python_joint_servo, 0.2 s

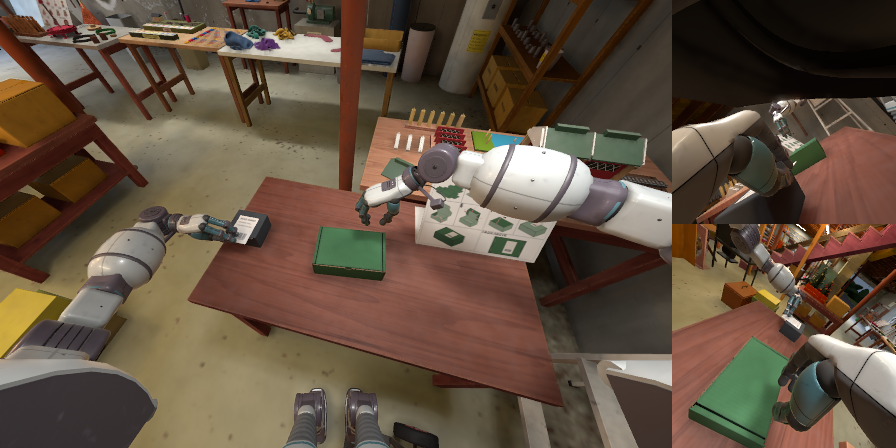R joints 75 57 -82 114 91 -50 -33, 546 -124 182, 1 1 -100, 14 99 1, 27, tips 22 34 153, 30 82 154, 6 82 155. L joints 29 42 -17 61 133 -102 -105, 541 369 83, -5 -79 -61, 5 61 -79, 0, tips 21 -48 153, 30 -66 155, 5 -69 155. Torso joints 555. Base. Head 0 54. Camera 119 0 745, 59 0 -81, 0 -100 0
right.servo_j([1.304, 0.988, -1.435, 1.981, 1.590, -0.868, -0.575])
right.gripper.move(0.027)
right.move_thumb(0.022, 0.034, 0.153)
right.move_index(0.030, 0.082, 0.154)
right.move_middle(0.006, 0.082, 0.155)
left.servo_j([0.505, 0.738, -0.298, 1.057, 2.313, -1.776, -1.825])
left.gripper.move(0.000)
left.move_thumb(0.021, -0.048, 0.153)
left.move_index(0.030, -0.066, 0.155)
left.move_middle(0.005, -0.069, 0.155)
torso.move(0.555)
base.move(0.000, 0.000, 0.000)
head.move(0.000, 0.942)

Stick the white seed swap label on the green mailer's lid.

right.gripper.move(0.028)
left.servo_j([0.506, 0.738, -0.299, 1.055, 2.311, -1.775, -1.824])
left.move_thumb(0.022, -0.054, 0.151)
left.move_index(0.030, -0.061, 0.153)
left.move_middle(0.006, -0.064, 0.153)
